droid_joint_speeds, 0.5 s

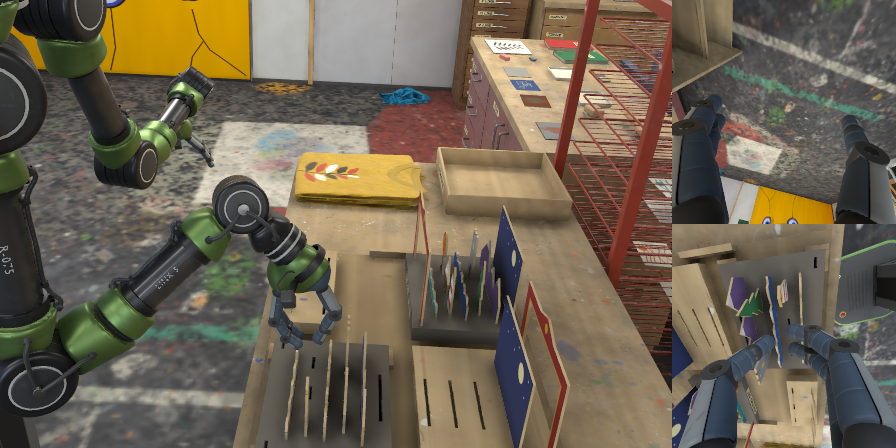R joints -18 -7 135 -22 -87 -157, 443 -156 190, 10 -4 -99, -97 22 -10, 13, tips 0 -19 145, 12 11 147, -12 12 146. L joints 66 18 88 -37 -108 -70, 231 719 89, 10 23 -97, -99 -3 -11, 126, tips 0 75 145, 12 -74 147, -12 -74 147. Torso joints 699. Camera 325 -986 845, 16 86 -48, 99 -17 4

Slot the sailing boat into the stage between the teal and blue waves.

[-0.56, 0.31, -0.39, -0.32, -0.15, 0.44, 0.90, 0.000, 0.000, 0.000, 0.000, 0.000, 0.000, 0.000, 0.000, 0.000, 0.00, 0.00, 0.01, 0.00, 0.00, 0.00, 0.00, 0.000, 0.000, 0.000, 0.000, 0.000, 0.000, 0.000, 0.000, 0.000, 0.000]
